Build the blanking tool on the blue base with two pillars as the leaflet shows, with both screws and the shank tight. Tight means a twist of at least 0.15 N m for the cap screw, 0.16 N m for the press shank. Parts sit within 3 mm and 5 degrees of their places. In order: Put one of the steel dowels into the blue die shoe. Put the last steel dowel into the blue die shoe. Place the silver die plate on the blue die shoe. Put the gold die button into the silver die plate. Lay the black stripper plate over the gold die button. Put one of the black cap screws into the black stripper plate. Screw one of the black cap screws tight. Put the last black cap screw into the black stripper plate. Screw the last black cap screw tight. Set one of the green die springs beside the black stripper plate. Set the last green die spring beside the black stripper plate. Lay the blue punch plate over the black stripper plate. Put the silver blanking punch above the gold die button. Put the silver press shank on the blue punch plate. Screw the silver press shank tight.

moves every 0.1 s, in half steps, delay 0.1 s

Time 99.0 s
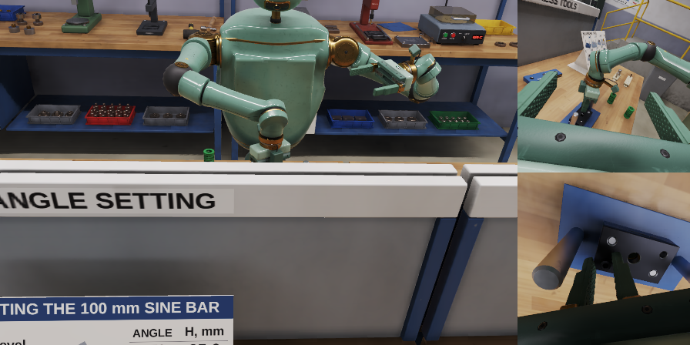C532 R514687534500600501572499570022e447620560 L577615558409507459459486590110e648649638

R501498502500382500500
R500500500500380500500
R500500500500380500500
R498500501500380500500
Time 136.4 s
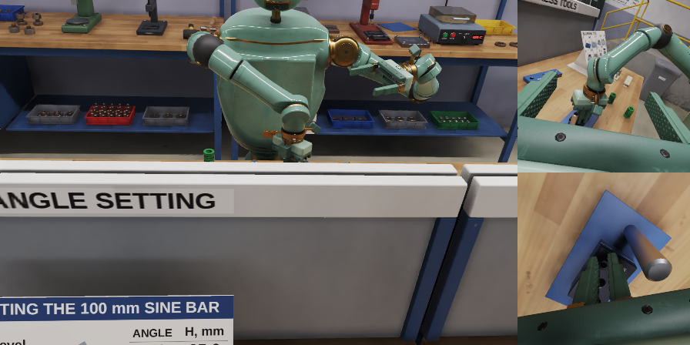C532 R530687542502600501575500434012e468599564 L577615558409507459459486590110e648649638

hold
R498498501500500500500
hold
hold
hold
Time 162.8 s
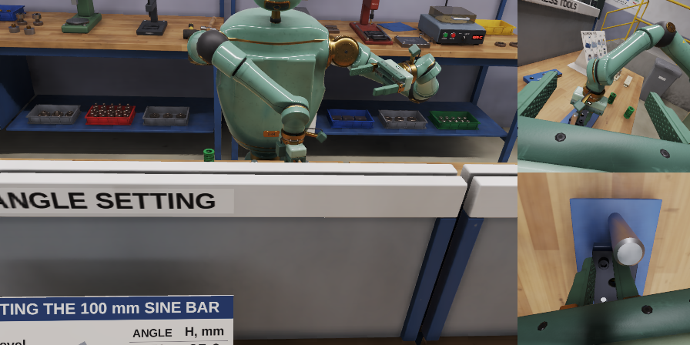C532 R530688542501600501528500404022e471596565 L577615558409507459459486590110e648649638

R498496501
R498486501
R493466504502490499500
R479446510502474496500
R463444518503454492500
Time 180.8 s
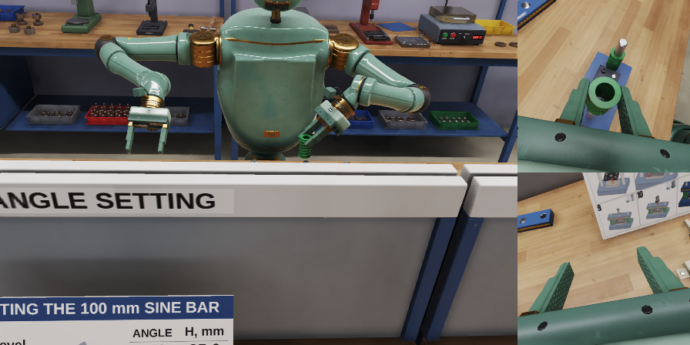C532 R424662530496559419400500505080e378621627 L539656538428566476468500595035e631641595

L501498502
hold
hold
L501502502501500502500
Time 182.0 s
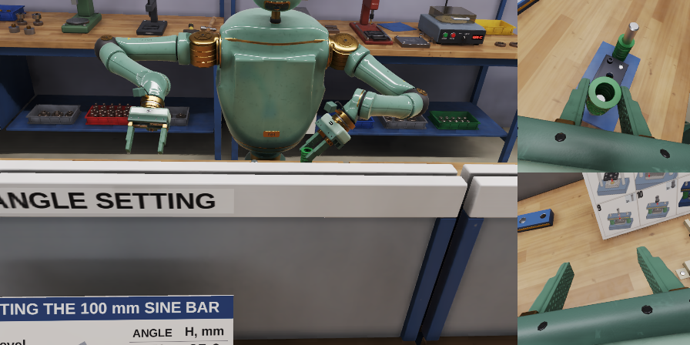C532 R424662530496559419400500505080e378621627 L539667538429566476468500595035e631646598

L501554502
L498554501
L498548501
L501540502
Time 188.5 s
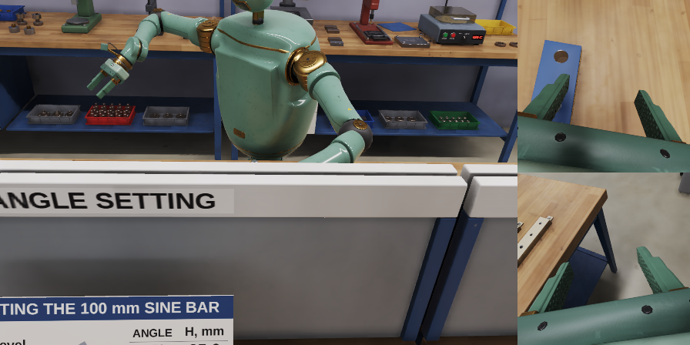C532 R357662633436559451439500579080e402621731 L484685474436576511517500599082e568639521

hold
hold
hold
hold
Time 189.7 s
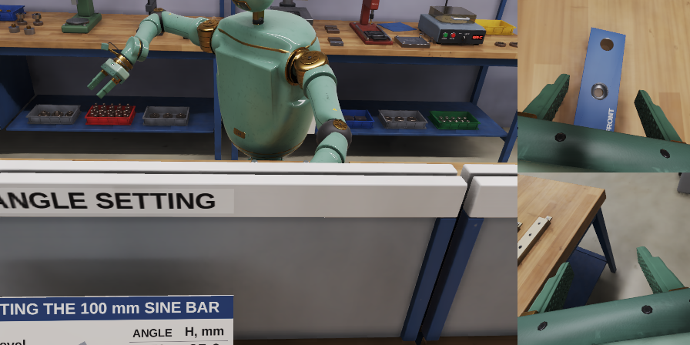C532 R357662633436559451439500579080e401621731 L491688456438578508512500599082e554638518

hold
hold
hold
hold
L500500500
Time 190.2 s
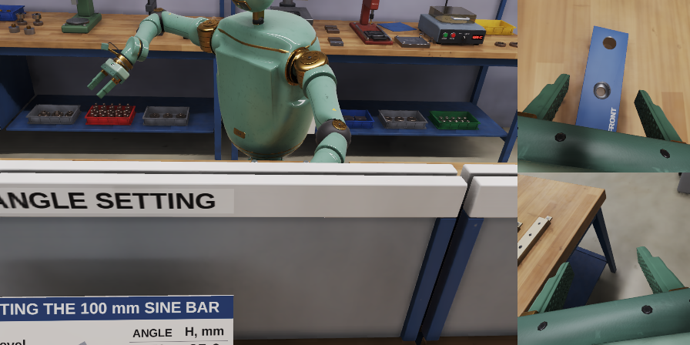C532 R357662633436559451439500579080e401621731 L491688456439579507511500599082e554638518

hold
hold
hold
L494522502500496500500
L487546503500494500500
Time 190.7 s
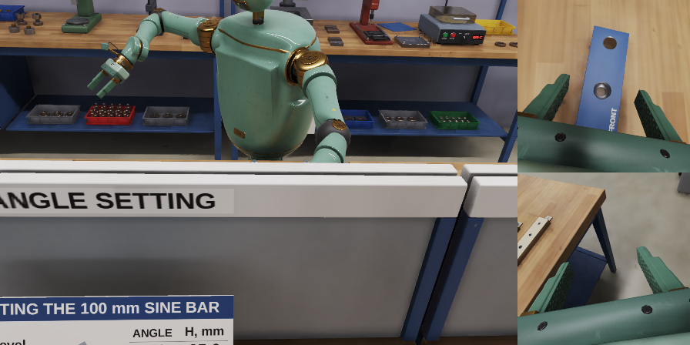C532 R357662633436559451439500579080e401621731 L491689456439579507511500599082e553639518

L487552503500496500500
L494544502
L498524501
hold
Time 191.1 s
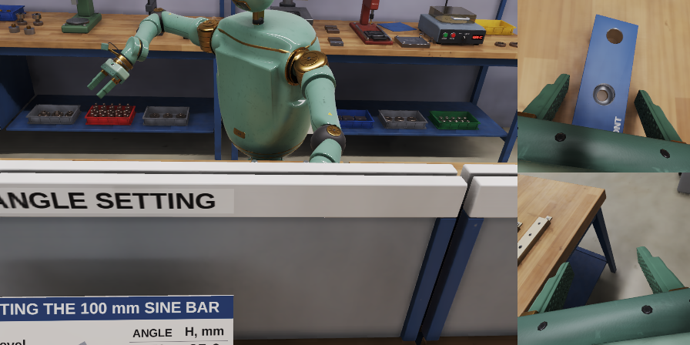C532 R357662633436559451439500579080e401621731 L489700456439579505509500600082e550643519

hold
L500498500500500500460
L501500502500500500460
L501500502500500500460
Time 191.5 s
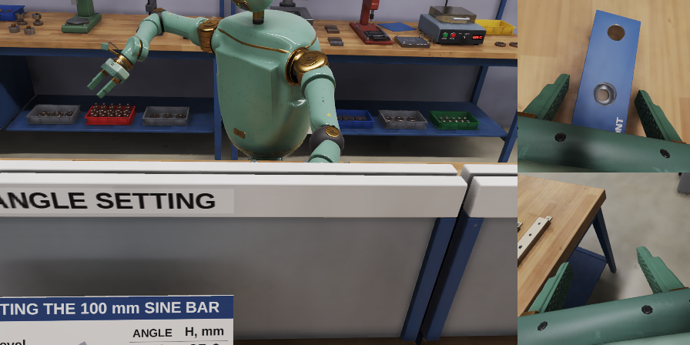C532 R357662633436559451439500579080e401621731 L488700456439579505508500600062e550643519

L500500500500500500490
L500500500500500500490
L500500500500500500490
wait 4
L500490500
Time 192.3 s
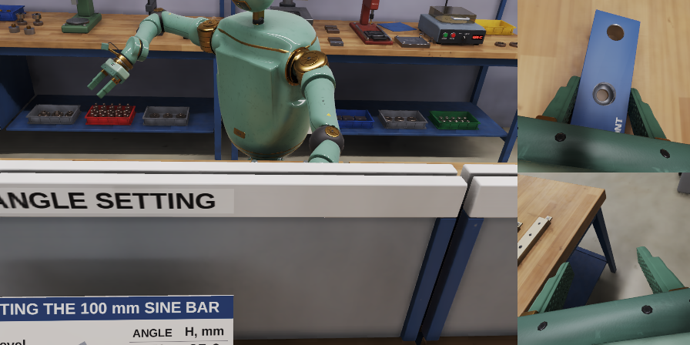C532 R357662633436559451439500579080e401621731 L488700456439579505509500600058e550643519

L500482500
L500474500
L500466500
L501458502
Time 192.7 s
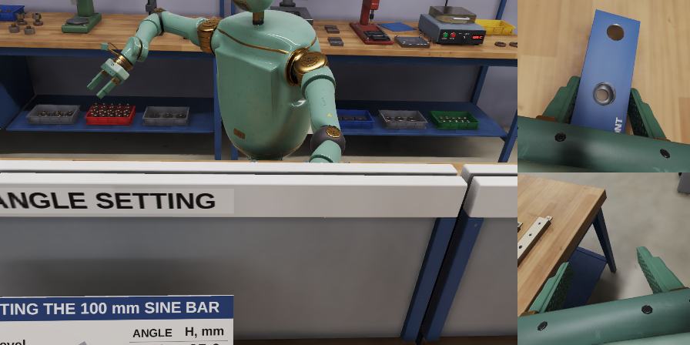C532 R357662632436559451439500579080e401621731 L488698456440580506509499600058e551642518

L503462503
L507462502
hold
L501480502
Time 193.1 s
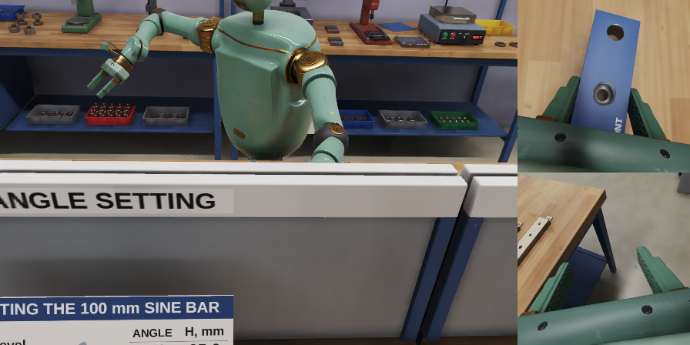C532 R357662632436559451439500579080e401621731 L489693456439579506509500600058e553641518

hold
hold
hold
hold
L502484506
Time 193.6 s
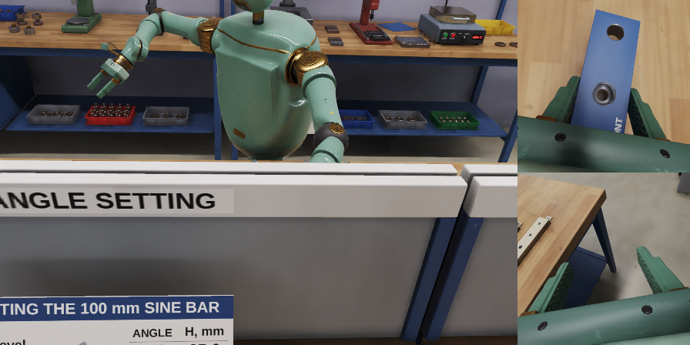C532 R357662632436559451439500579080e401621731 L488694456439579506509500600058e553641518

L504482507
hold
hold
L503486503
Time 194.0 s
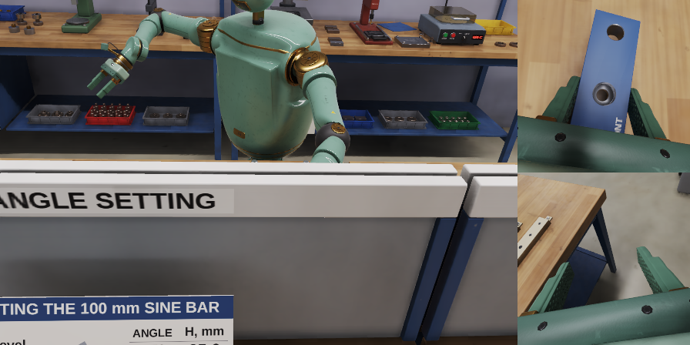C532 R357662632436559451439500579080e401621731 L489693456439579506509500600058e554641518

hold
L501484507
L498482520500502503500
L492476533500506503500
L483472551500510503500
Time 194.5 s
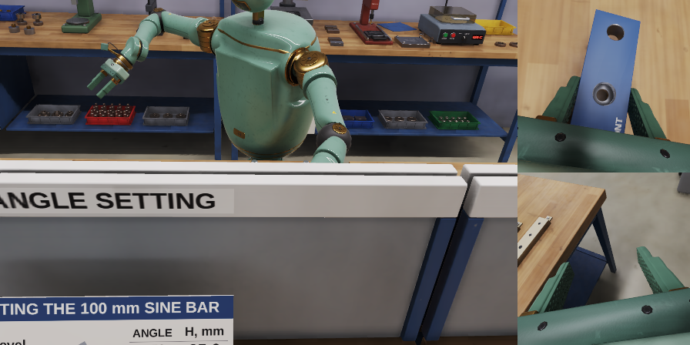C532 R357662632436559451439500579080e401621731 L488693459439579506510500600058e557641519

L479466565500514503500
L475464576500516503500
L474462577500516503500
L476464573500514503500
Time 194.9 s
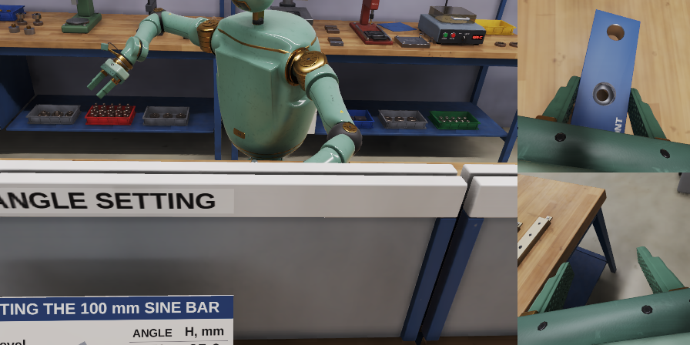C532 R357662632436559451439500579080e401621731 L482688472440579512519500598058e564640520

L479468565501514502500
L485472550501510502500
L490476535500506503500
L499482517500504503500
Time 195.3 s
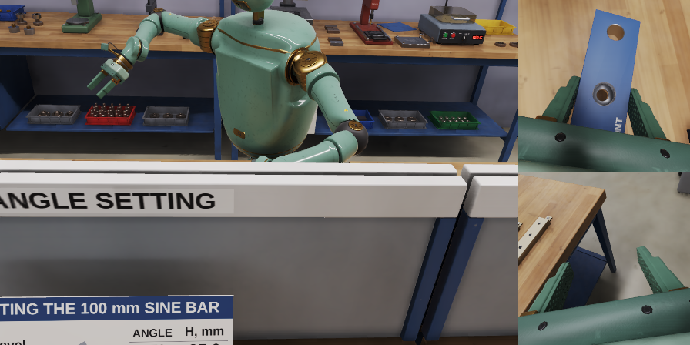C532 R357662632436559451439500579080e401621731 L477685485441579517528500596058e567639520

hold
L503486500
hold
hold
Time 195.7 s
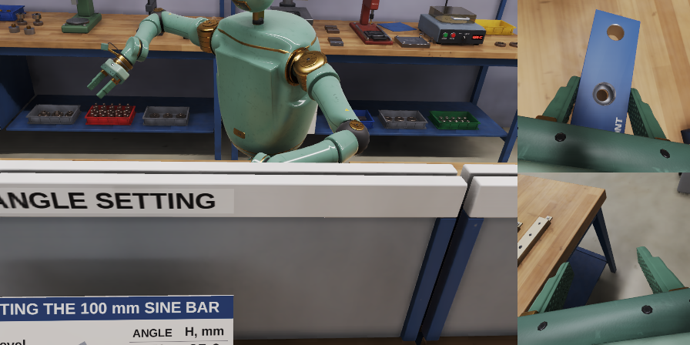C532 R357662632436559451439500579080e401621731 L477684486441579518529500596058e567639520

B500499506
B500497516
B500495527
B499493538
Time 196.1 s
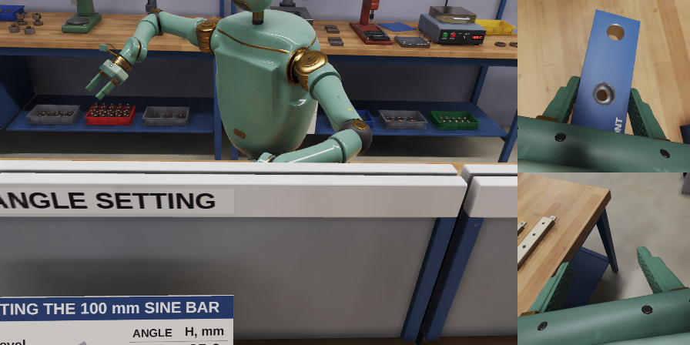C532 R357662626438559448436500576080e397621727 L483684485440579515525500597058e571639524

B499491548
B499489556
B499488564
B499487569
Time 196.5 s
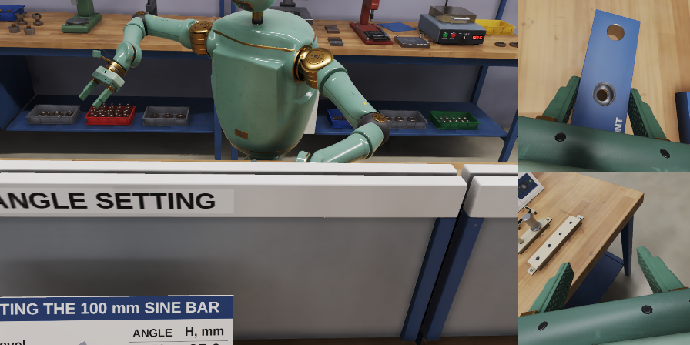C532 R360662604448559439424500565080e383621709 L508684485439579505508500600058e588639538

B500486574
B500486577
B499485579
B499485580
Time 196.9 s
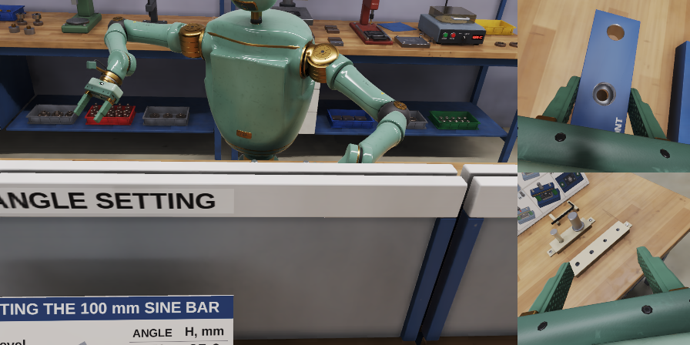C532 R369662577461559429412500548080e371621689 L537684491439579493488500599058e603639555

B499486577
B499486574
B500487569
B500488564
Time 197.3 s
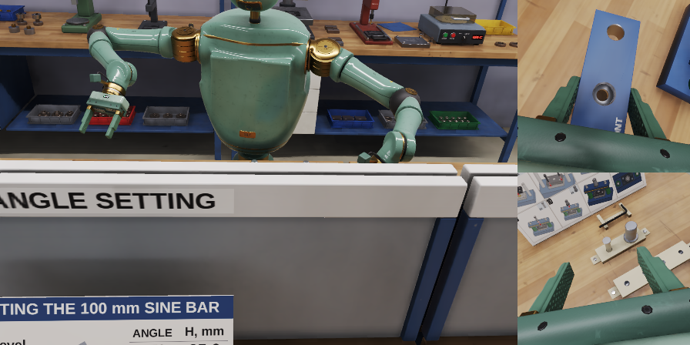C532 R387662547480559422403500525080e360621652 L571684506442579478463500593058e620639589

B499489557
B499491547
B500493537
B500495527
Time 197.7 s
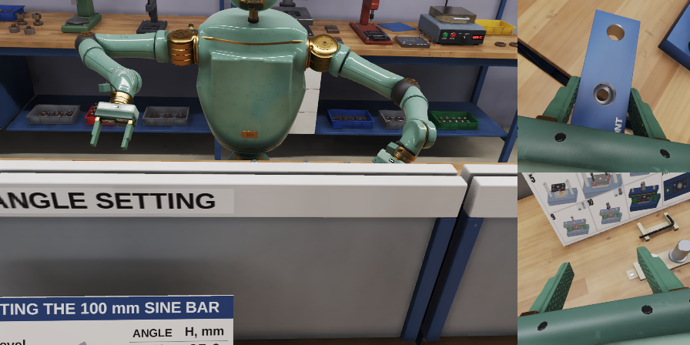C532 R400662533492559420401500510080e359621632 L589684519446579469450500587058e625639608

B500497517
hold
hold
hold
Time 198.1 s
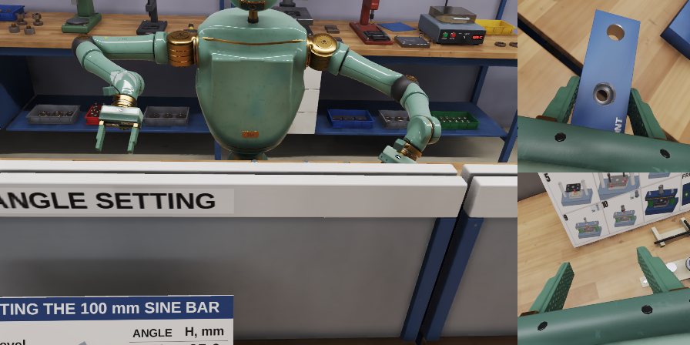C532 R403662530494559420400500507080e359621628 L592684522447579468448500585058e626639612

hold
hold
L501476504
L500464506
L497450505
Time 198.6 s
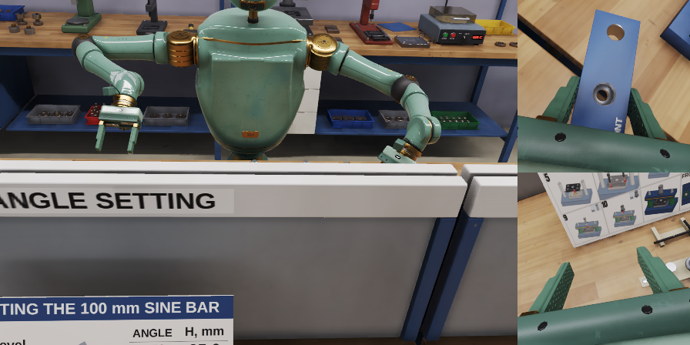C532 R403662530494559420400500507080e359621628 L592683522447579468448500585058e626638612

L494438508498502501500
L481428511498504501500
L463428515498508501500
L439436523498512501500
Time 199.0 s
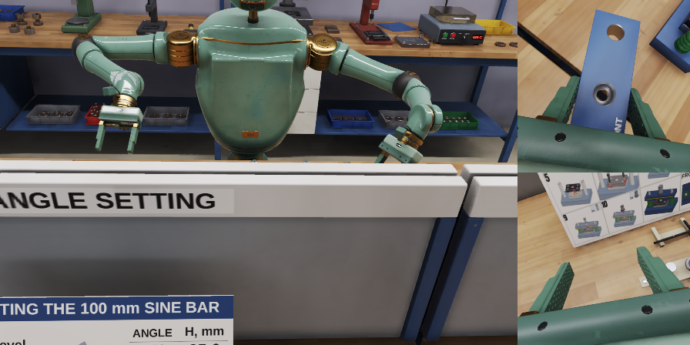C532 R403662530494559420400500507080e359621628 L589672523447579469449500586058e627635612

L422448529498516501500
L412460536498518501500
L411470537498518501500
L406476538500520503500
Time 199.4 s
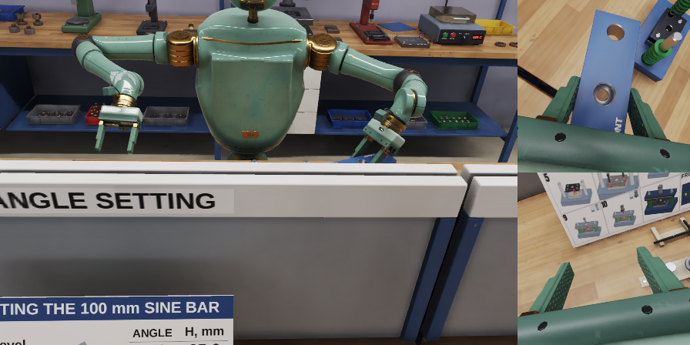C532 R403662530494559420400500507080e359621628 L572664529444579475460500591058e626634609

L408476537500520503500
L408476537498520501500
L408476537498520501500
L408476537500518503500
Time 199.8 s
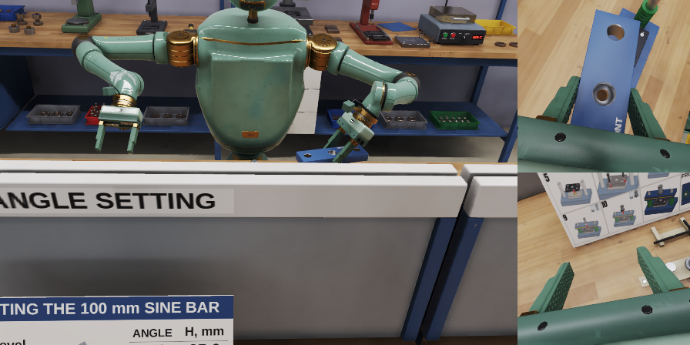C532 R403662530494559420400500507080e359621628 L552662536441579484473500596058e622635603

L408476537500518503500
L411478537498520501500
L413482537498520501500
L428490530498516501500
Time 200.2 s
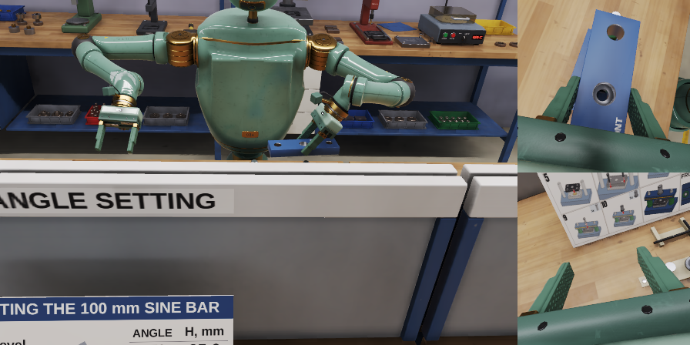C532 R403662530494559420400500507080e359621628 L532660543440579492487500599058e614636594

L446496523500512503500
L468504514500508503500
L485510510
L497504505
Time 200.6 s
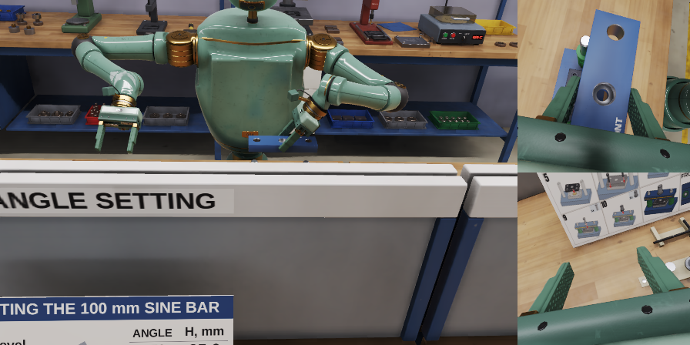C532 R403662530494559420400500507080e359621628 L521662547439579497495500600058e610639590

hold
hold
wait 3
L504490502
hold
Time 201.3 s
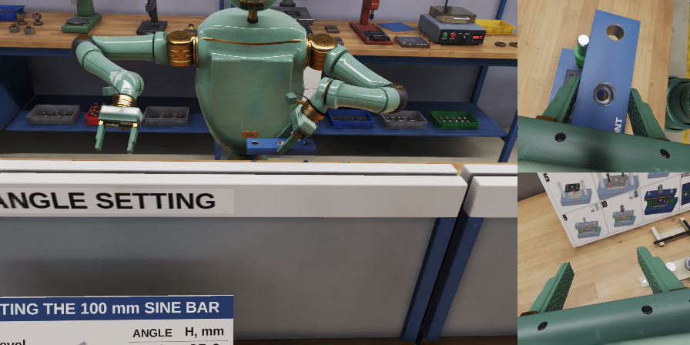C532 R403662530494559420400500507080e359621628 L520664547439579497495500600058e610639590

hold
L503488503
hold
L501488502
L501490489
L502490475
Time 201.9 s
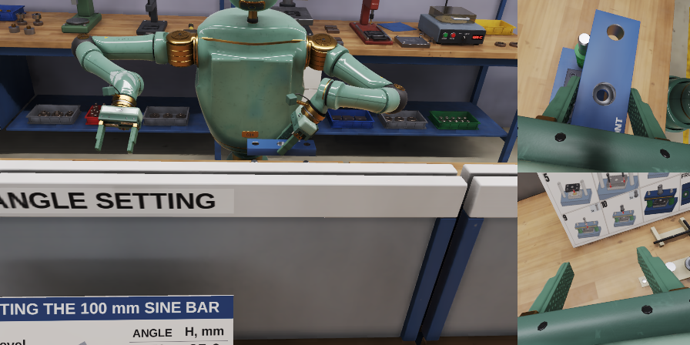C532 R403662530494559420400500507080e359621628 L521664546439579497495500600058e610639590

L502490462500498503500
L500492460
L502494475
L502496490497498503500
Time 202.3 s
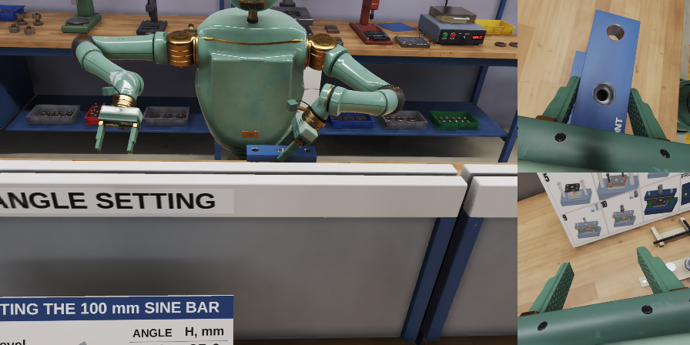C532 R403662530494559420400500507080e359621628 L520665538438579497494499600058e606639587

L503498500
L501502504
L501510504
L501518502
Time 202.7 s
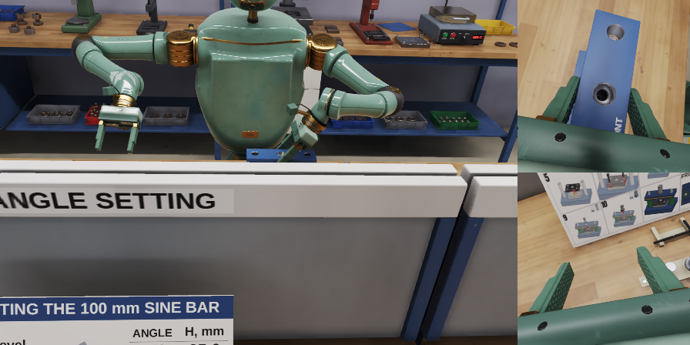C532 R403662530494559420400500507080e359621628 L520668537438578495493501600057e607641587

L498538504502500499500
L501532504
L503520503
L501510504
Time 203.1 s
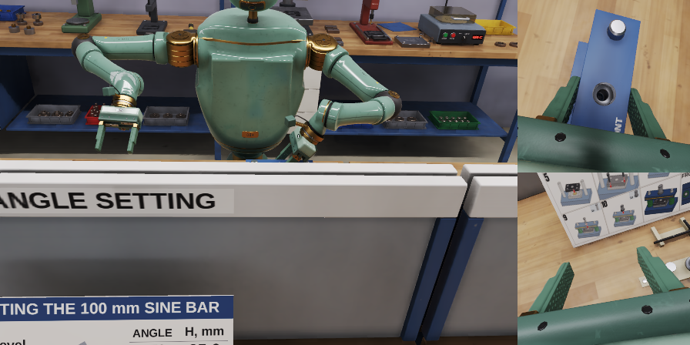C532 R403662530494559420400500507080e359621628 L520677537439579496493500600058e606645588

L501504504
hold
hold
hold
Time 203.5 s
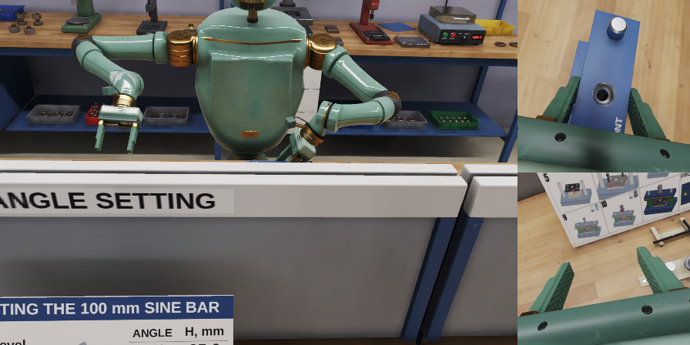C532 R403662530494559420400500507080e359621628 L520677537439579496493500600058e606645588

L504490502
hold
hold
hold
L503488503
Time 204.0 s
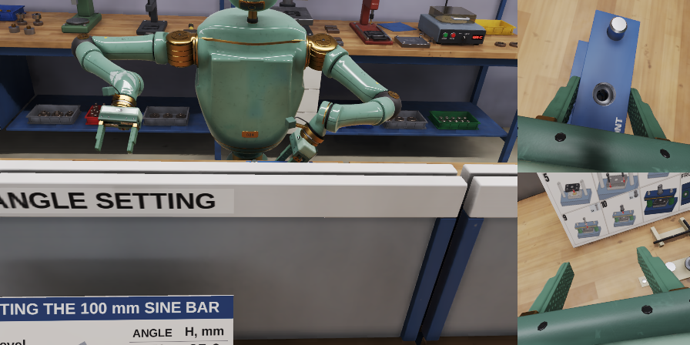C532 R403662530494559420400500507080e359621628 L520677537439579496493500600058e606645588

hold
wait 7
R483506501500512500491 L500498503500500500510
R464518501502524499482 L500498503500500500509
R449526502504534499500 L505496503500500500500
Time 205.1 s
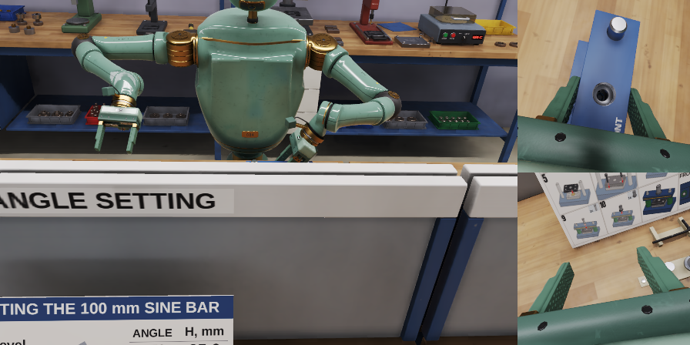C532 R400663530489559420401500513062e359621627 L520676537438579496493500600067e606644588

R442530500504540499491 L514492504
R439530499504544499500 L532468504500496503500
R440530501504544499491 L551444504500490506500
R440530504504542499500 L566454504501480507500
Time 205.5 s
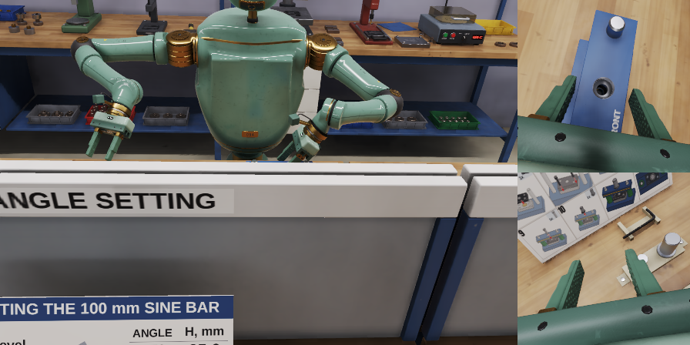C532 R388670530468562429409501542044e360623622 L525671538437578494491501600067e611642592

R443534504504540499500 L578476502501470510500
R454538502503532500500 L582488501498466513500
R473538502502522499500 L582490501496464511504
R486524502500512500500 L582492501496464511500
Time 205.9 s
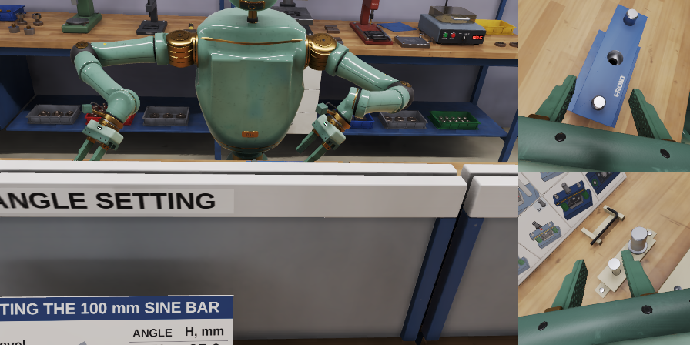C532 R377678530451564441423500564044e361626617 L542666538435573479469500595067e623640607

R494506502 L582494501495464512505
L585494501495464512500
L585492501493466511504
L585492501493466511500
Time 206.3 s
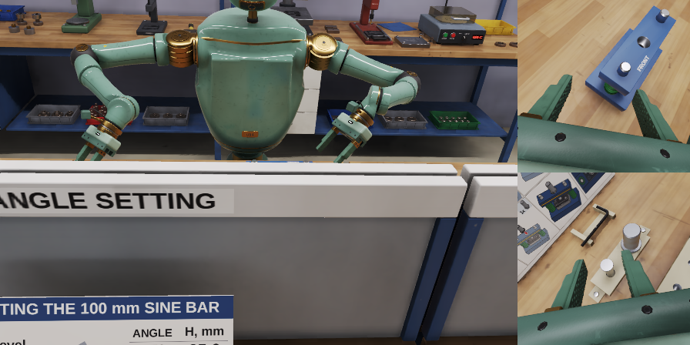C532 R376680530449564442425500566044e361626617 L558665538437567461447500585076e630638621

L581492499492466509500
L569494501494470508500
L551494501495478507500
L528496499497488503500
